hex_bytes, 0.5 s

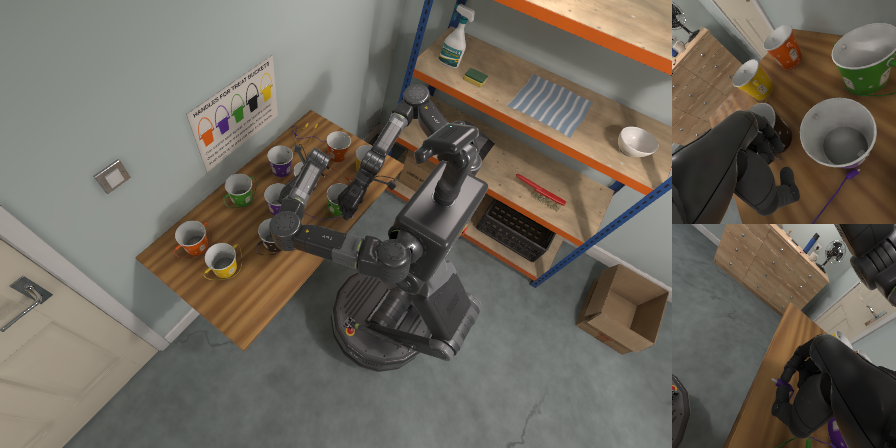R 128 1202 765, -10 98 -14, -58 -17 -79, 0, tips 18 36 106, 19 54 108, 6 45 62, -10 43 56, -22 42 51. L -88 1213 836, 1 100 7, 81 -5 59, 12, tips 17 -28 106, 17 -66 108, 7 -43 74, -10 -40 66, -21 -39 60. Base. Camera 2143, 6 85 52, 100 -7 0

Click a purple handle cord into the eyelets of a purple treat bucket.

800800800800800800FF6800800800800800800800800800800800800800800800800800800800800800E14800800800800800800800800800800800800800800800800800800
